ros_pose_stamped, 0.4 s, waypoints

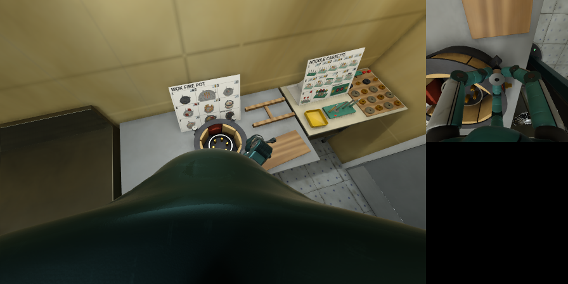R 365 -207 135, -1 1 -100, -97 25 1, 21, tips 0 -18 151, 15 9 151, -18 11 151. Base. Camera 91 -3 911, 41 -1 -91, -2 -100 0
pose: {position: {x: 0.3646, y: -0.2072, z: 0.1351}, orientation: {x: 0.611, y: -0.791, z: -0.006, w: 0.002}}
gripper: {position: 0.0212}
thumb: {thumb_x: 0.0000, thumb_y: -0.0177, thumb_z: 0.1507}
index: {index_x: 0.0155, index_y: 0.0089, index_z: 0.1515}
middle: {middle_x: -0.0183, middle_y: 0.0105, middle_z: 0.1507}
base: {forward: 0.0000, left: 0.0000, turn_left: 0.000}

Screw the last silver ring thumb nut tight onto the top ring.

pose: {position: {x: 0.3640, y: -0.2046, z: 0.1367}, orientation: {x: 0.688, y: -0.726, z: -0.002, w: 0.001}}
gripper: {position: 0.0252}
thumb: {thumb_x: 0.0000, thumb_y: -0.0206, thumb_z: 0.1512}
index: {index_x: 0.0167, index_y: 0.0101, index_z: 0.1516}
middle: {middle_x: -0.0197, middle_y: 0.0118, middle_z: 0.1512}
base: {forward: -0.0001, left: 0.0000, turn_left: 0.000}
